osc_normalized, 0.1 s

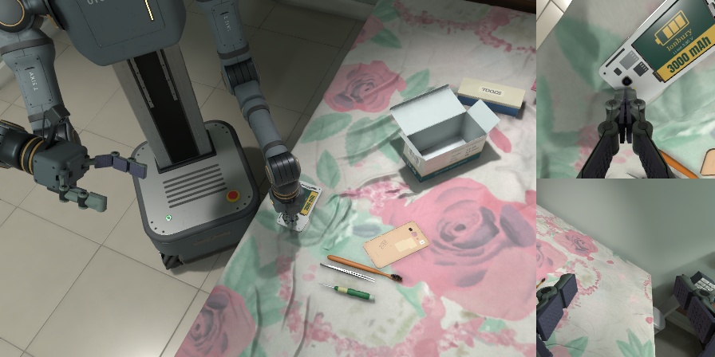R 634 -60 560, 63 76 -13, 71 -50 50, 106. L 488 227 37, 1 0 -100, -5 100 0, 0. Camera 1153 73 1204, -57 10 -82, 32 94 -11

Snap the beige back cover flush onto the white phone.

[0.000, 0.000, 0.000, 0.000, 0.000, 0.000, -1.00, 0.013, 0.012, 0.000, -0.007, 0.003, 0.340, 0.98]
